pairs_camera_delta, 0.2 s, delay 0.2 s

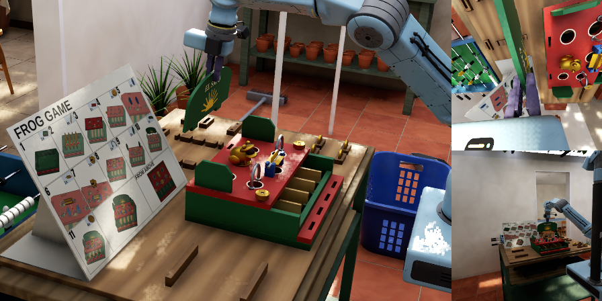R -26 -169 1492, -15 88 45, 92 30 -27, 6. Camera 730, 5 -91 -42

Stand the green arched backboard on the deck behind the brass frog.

position x=+19 y=+33 z=-78 rotation rx=-1.7 ry=+2.2 rz=-5.0 grip=-1
